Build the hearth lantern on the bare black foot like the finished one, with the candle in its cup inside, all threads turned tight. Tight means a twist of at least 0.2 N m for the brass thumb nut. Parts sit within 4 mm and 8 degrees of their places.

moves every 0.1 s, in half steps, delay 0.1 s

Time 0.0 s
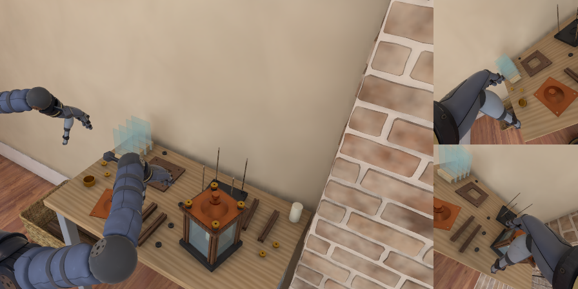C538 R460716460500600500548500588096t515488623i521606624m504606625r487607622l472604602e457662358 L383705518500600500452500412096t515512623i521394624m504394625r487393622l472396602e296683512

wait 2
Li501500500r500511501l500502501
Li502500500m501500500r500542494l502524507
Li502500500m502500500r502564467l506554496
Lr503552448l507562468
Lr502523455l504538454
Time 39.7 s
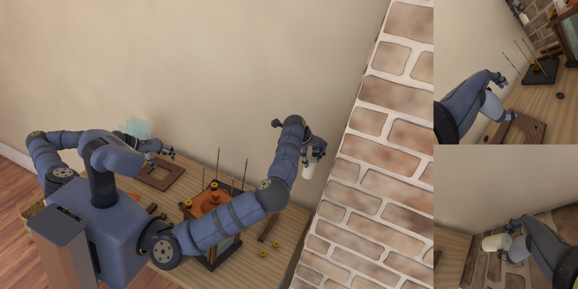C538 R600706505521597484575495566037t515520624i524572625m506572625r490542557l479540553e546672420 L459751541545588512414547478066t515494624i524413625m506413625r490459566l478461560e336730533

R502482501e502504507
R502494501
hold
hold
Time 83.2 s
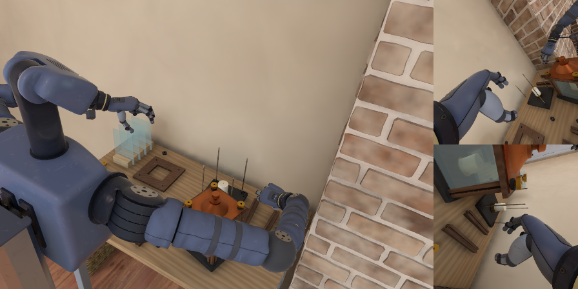C538 R566745481530576557414497551058t515510624i524583625m506583625r490540566l478539560e545677378 L443688513545588512414547479066t515494624i524413625m506413625r490459566l478461560e321665506

R498540499e500540500 L498538499e500540500
R498540499e500540500 L500540500e500540500
R500536500e500538500 L500538500e500538500
R500536500e500536500 L500536500e500536500
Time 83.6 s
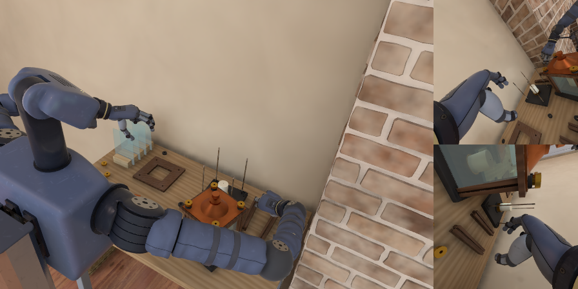C538 R566753481530576557414497551058t515510624i524583625m506583625r490540566l478539560e545685377 L443696513545588512414547478066t515494624i524413625m506413625r490459566l478461560e321673506

R500536500e500536500 L500534500e500536500
R500534500e500536500 L500534500e500536500
R500534500e500534500 L500534500e500534500
R500534500e500534500 L500534500e500534500
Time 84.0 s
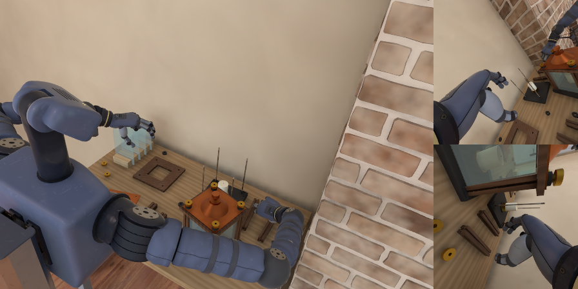C538 R566761481530576557414497551058t515510624i524583625m506583625r490540566l478539560e545693378 L443704513545588512414547478066t515494624i524413625m506413625r490459566l478461560e321681506

R500532500e501534498 L500532500e500534500
R500524500e502530497 L500526500e502534501
R500512500e502518497
L498502499
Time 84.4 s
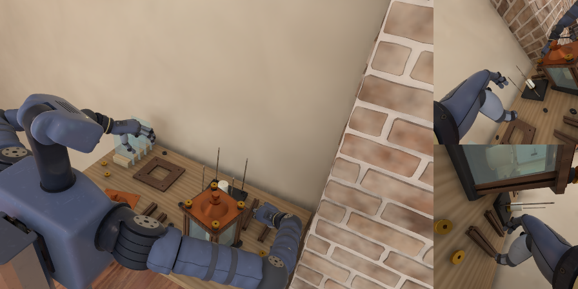C538 R566768481530576557414497551058t515510624i524583625m506583625r490540566l478539560e545701377 L443711514545588512414547478066t515494624i524413625m506413625r490459566l478461560e321690506

hold
hold
L500502500
hold
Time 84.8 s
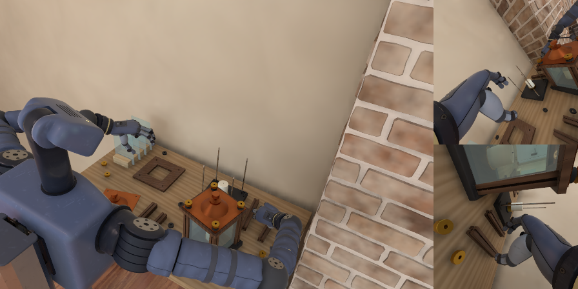C538 R566768481530576557414497551058t515510624i524583625m506583625r490540566l478539560e545701377 L443711513545588512414547479066t515494624i524413625m506413625r490459566l478461560e321690506

R500506500
R501514498
R501522498
R500530500500498500500
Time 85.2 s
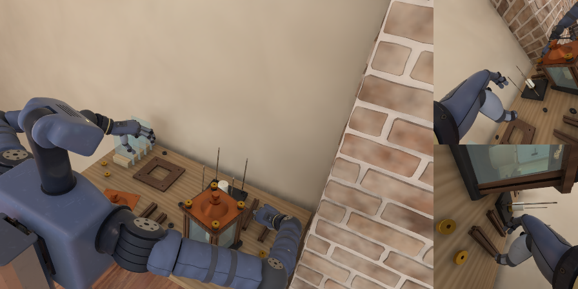C538 R566771481530576557414496551058t515510624i524583625m506583625r490540566l478539560e545703378 L443711513545588512414547478066t515494624i524413625m506413625r490459566l478461560e321690506

R500530500
R501522498
R500512497
R498504499
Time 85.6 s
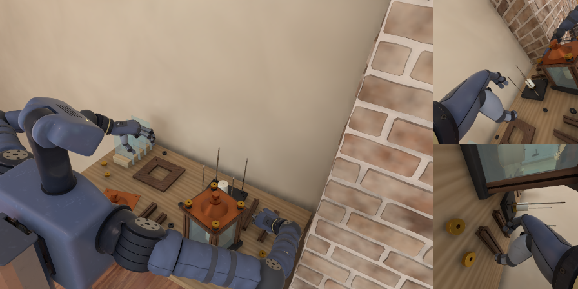C538 R567776481530576557413497550058t515510624i524583625m506583625r490540566l478539560e544705379 L443711514545588512414547478066t515494624i524413625m506413625r490459566l478461560e321690506

R500500500
hold
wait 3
R500506500t500506500i500495500m500495500
R499514502
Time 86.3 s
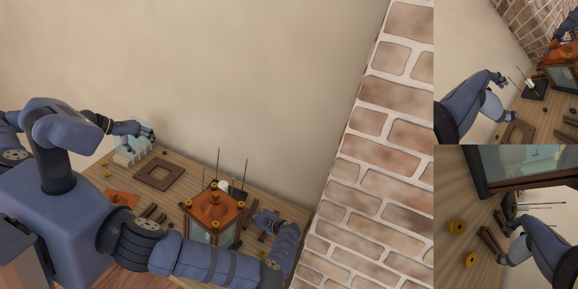C538 R566776481530576557413497550058t515510624i524583625m506583625r490540566l478539560e544706379 L443711513545588512414547478066t515494624i524413625m506413625r490459566l478461560e321690506

R500524503i500495500m500495500
R502528501t500504500i500495500m500495500e490528507
R500528500t500504500i500495500m500495500
R500528497
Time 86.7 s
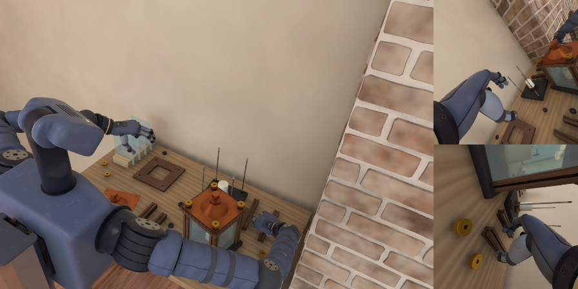C538 R567781481530576557413497550045t515516624i524576625m506576625r490540566l478539560e542711381 L443711514545588512414547478066t515494624i524413625m506413625r490459566l478461560e321690506

R500522500t500501500i500499500m500499500
R499516502t500506499i499497500m500496499r500500499l501500499
R500508500t500501500i500499500m500498500r501500500l501500500
Rt500508499i499496500m500495499r500500499l501501499
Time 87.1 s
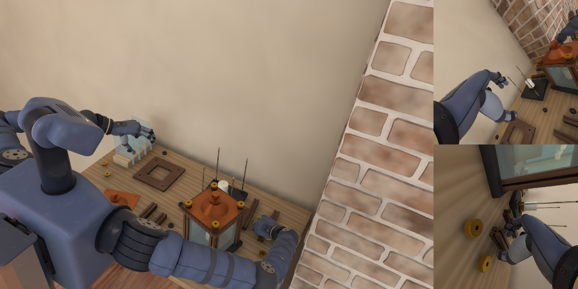C538 R567786481530576557413497550037t515521624i524572625m506572625r490540565l479539559e541713382 L443711513545588512414547478066t515494624i524413625m506413625r490459566l478461560e321690506

Rt500499500i500501500m500502500r500500501l500500501
hold
Rl500500501
hold
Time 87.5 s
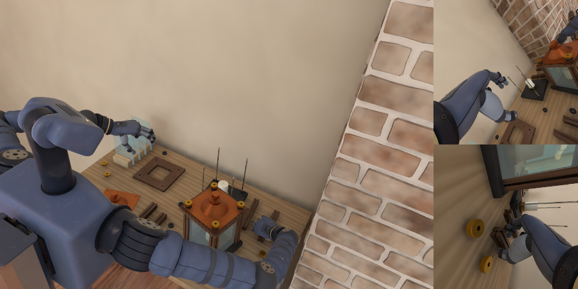C538 R567786481530576557413497550035t515522624i523572625m506572625r490540566l479539560e541713382 L443711513545588512414547478066t515494624i524413625m506413625r490459566l478461560e321690506

Rt500503500i500496500m500496500
hold
Rt500504500i500496500m500496500
Rt500503500i500496500m500496500
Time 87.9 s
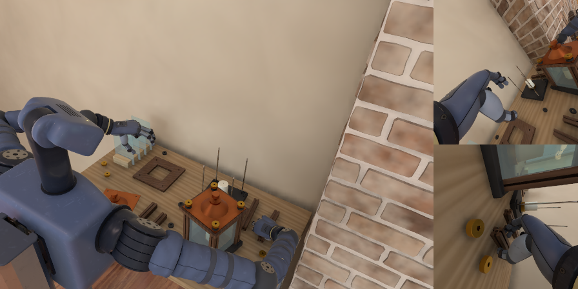C538 R567786481530576557413497550031t515523624i523569625m506570625r490540566l479539560e541713382 L443711513545588512414547478066t515494624i524413625m506413625r490459566l478461560e321690506

Ri500496500m500496500
Rt500503500i500496500m500496500
Ri500496500m500496500
Rt499503500i500496500m500496500
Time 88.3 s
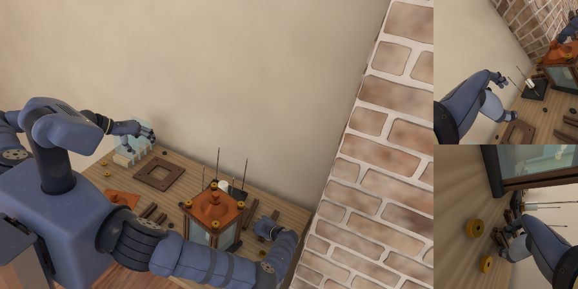C538 R567786481530576557413497550023t516527624i523564625m506565625r490540566l479539560e541713382 L443711513545588512414547478066t515494624i524413625m506413625r490459566l478461560e321690506

Rt499503500i500495500m500495500
Rt500504499i500498499m500498499
Rt502516496i499494498m500494497r500500497l500500498
Rt503527491i498489496m500489495l501500497
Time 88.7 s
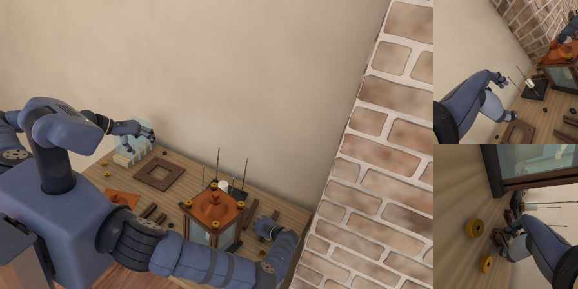C538 R567786481530576557413497550020t515527624i524562625m506563625r490540566l479539560e541713382 L443711513545588512414547478066t515494624i524413625m506413625r490459566l478461560e321690506

R500498500t503530489i498486495m500487494r500500497
R500490500t503529489i498484495m499485494r500500497l501501497
R500478500r500500497
R500462500r500500497l500500498
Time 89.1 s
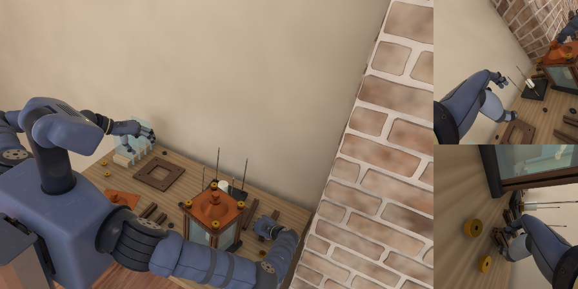C538 R567783481530576557413497550018t515529624i524562625m506563625r490540562l479540556e542712381 L443711513545588512414547478066t515494624i524413625m506413625r490459566l478461560e321690506

R500454497t503529488r500500497l500500498
R498458499
R500470500r500501497l500501498
R500486500
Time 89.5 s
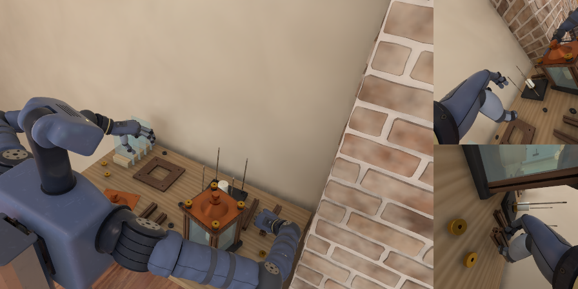C538 R566776481530576557413497550018t515529624i524562626m506563625r490540559l479540554e543708379 L443711513545588512414547478066t515494624i524413625m506413625r490459566l478461560e321690506

hold
Rt503529489i497484494m500485493r499501498l500501498
hold
Rl502498502
Rl501498502
Rl501498502
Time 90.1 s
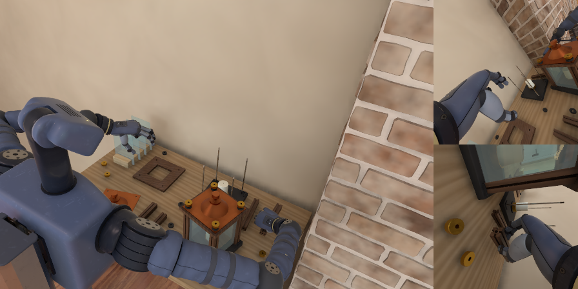C538 R567775481530576557413497550018t516529624i523562626m507563625r490541556l479540552e543707378 L443711513545588512414547478066t515494624i524413625m506413625r490459566l478461560e321690506

Rl501499502
hold
Ri498485494
hold
R500498500
hold
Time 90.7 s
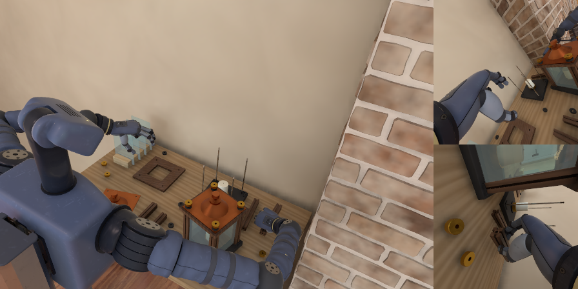C538 R567775481530576557413497550018t515529624i523562625m507563625r490541557l479539554e543707378 L443711513545588512414547478066t515494624i524413625m506413625r490459566l478461560e321690506

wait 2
R499492502500502503500
R496482502500506507500
R495468504497510515500
R491456506493514520500
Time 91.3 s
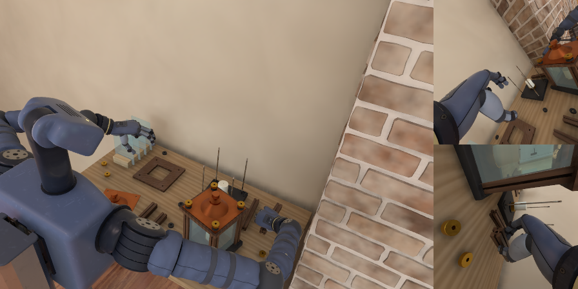C538 R566772481529578556415493552018t515529624i523562625m507563625r490541557l479539554e544706378 L443711513545588512414547478066t515494624i524413625m506413625r490459566l478461560e321690506

R488444509492518524500
R488436509491520528500
R488432509492522531500
R487434510492522531500
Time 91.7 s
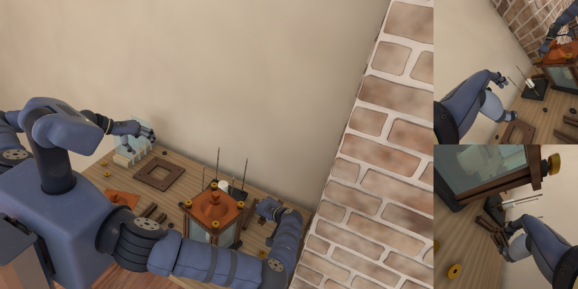C538 R564760483520586548426481564018t515529624i523562625m507563625r490541557l479539554e545700377 L443711513545588512414547478066t515494624i524413625m506413625r490459566l478461560e321690506

R490434510492522531500e507468500
R490434510492520531500
R488434509493520530500
R488436509491522528500
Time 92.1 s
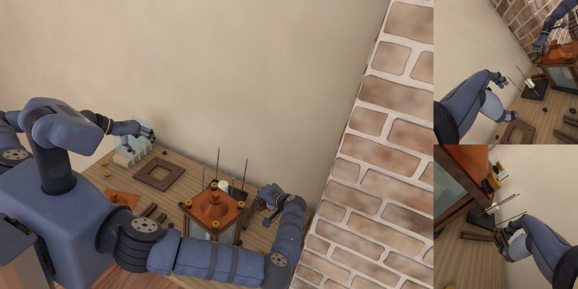C538 R561747484508591541441471575018t515529624i523562625m507563625r490541557l479539554e546695377 L443711513545588512414547478066t515494624i524413625m506413625r490459566l478461560e321690506

R488434509490522530500
R488434509492522531500
R488434509492522531500
R488434509490522530500e504472505
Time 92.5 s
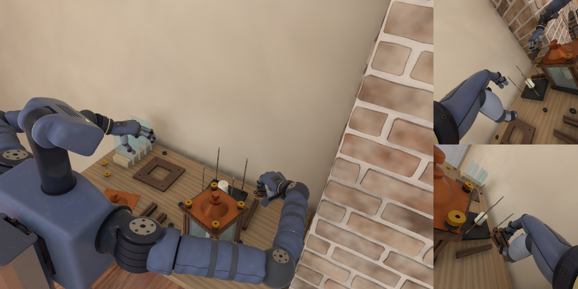C538 R558733486493594535461465585018t515529624i523562625m507563625r490541557l479539554e547690376 L443711513545588512414547478066t515494624i524413625m506413625r490459566l478461560e321690506

R488434509490522530500e504468505
R488436509493522530500
R488436509493522530500
R488436509492522531500
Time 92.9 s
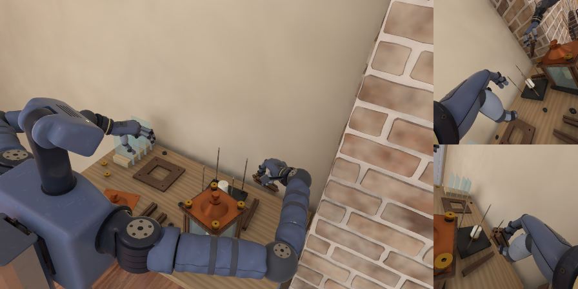C538 R555717488475592531487465593018t515529624i523562625m507563625r490541557l479539554e547683377 L443711513545588512414547478066t515494624i524413625m506413625r490459566l478461560e321690506

R488436509492522531500
R488436509490520530500
R487438508490520530500
R486440509493522530500
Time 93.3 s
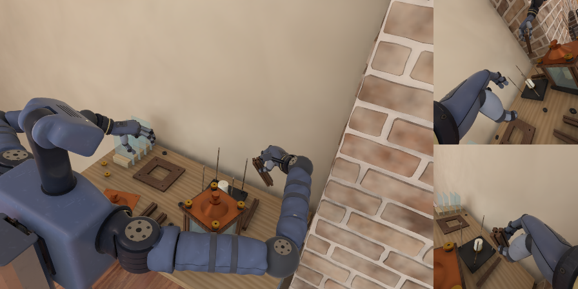C538 R552705490461587530507470595018t515529624i523562625m507563625r490541557l479539554e548680378 L443711513545588512414547478066t515494624i524413625m506413625r490459566l478461560e321690506

R478452513493522530500
R469466519490522530500e500478510
R459482525490522530500e500482510
R453492530493522530500e500488510
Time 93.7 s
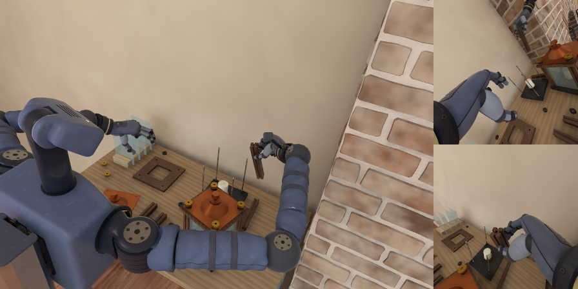C538 R547694493447579532529481594018t515529624i523562625m507563625r490541557l479539554e547676379 L443711513545588512414547478066t515494624i524413625m506413625r490459566l478461560e321690506

R449504532493520530500e499490512
R451510529493518527500e499492514
R463518523493516520500
R474524515497512515500
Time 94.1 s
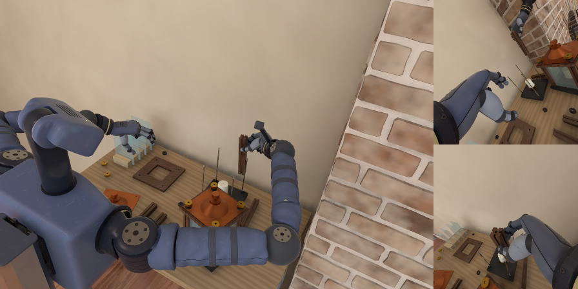C538 R535694501436567537547495588018t515529624i523562625m507563625r490541557l479539554e547674382 L443711514545588512414547478066t515494624i524413625m506413625r490459566l478461560e321690506

R487526508498506509500
R496520502
hold
hold
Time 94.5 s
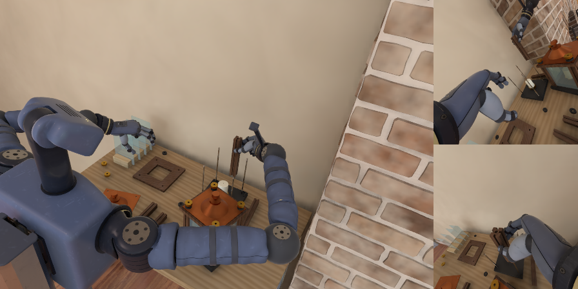C538 R532699502434564539550499586018t515529624i523562625m507563625r490541557l479539554e547675382 L443711513545588512414547478066t515494624i524413625m506413625r490459566l478461560e321690506

hold
hold
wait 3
R500502500
R503504500
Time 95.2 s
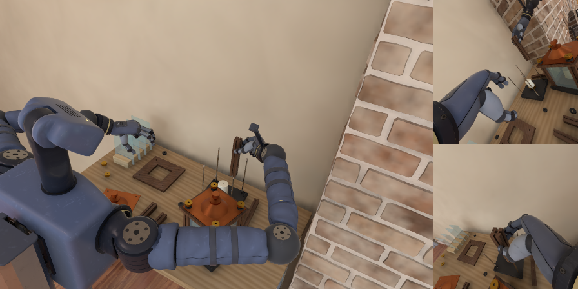C538 R532699502434564539550499586018t515529624i523562625m507563625r490541557l479539554e547675382 L443711513545588512414547478066t515494624i524413625m506413625r490459566l478461560e321690506

R503504500499500502500
R504504501
hold
R500502500
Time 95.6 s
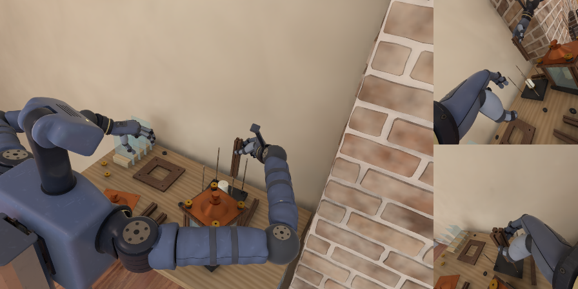C538 R533700502434564539550500586018t515529624i523562625m507563625r490541557l479539554e547675383 L443711513545588512414547478066t515494624i524413625m506413625r490459566l478461560e321690506

R500504500
R500506500
R500508500
R500508500
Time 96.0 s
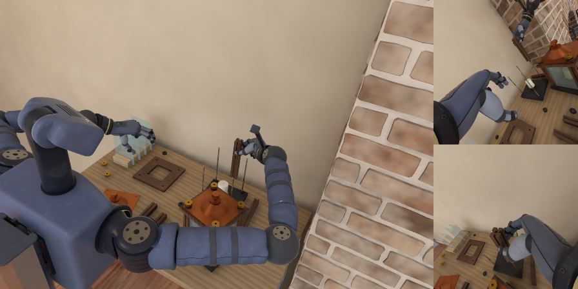C538 R533701502434564539550500586018t515529624i523562625m507563625r490541557l479539554e548676383 L443711513545588512414547478066t515494624i524413625m506413625r490459566l478461560e321690506

R500510500
R500510497
R500508497
R500504500
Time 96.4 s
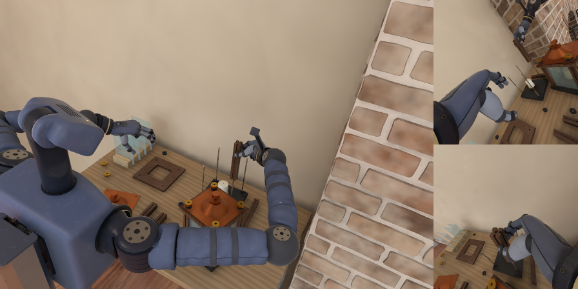C538 R533703502434564539550500586018t515529624i523562625m507563625r490541557l479539554e548677383 L443711513545588512414547478066t515494624i524413625m506413625r490459566l478461560e321690506

hold
hold
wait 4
R498504499
R498512499498500499500
